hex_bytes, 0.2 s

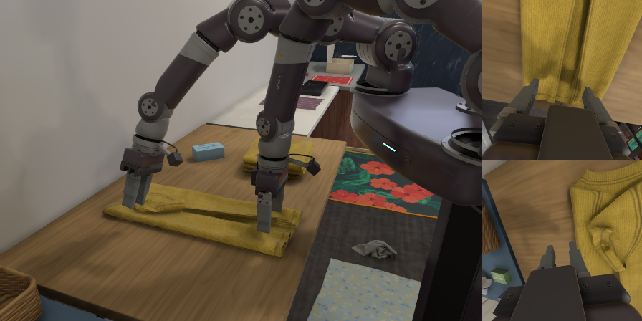R -249 427 747, -27 94 -21, 34 29 89, 30. L 68 461 730, -2 100 -3, 36 3 93, 88. Base. Camera 504, 0 40 92, 100 0 0

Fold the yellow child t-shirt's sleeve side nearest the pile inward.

800800800800800800AF381D80E8887CD80A802105800800800
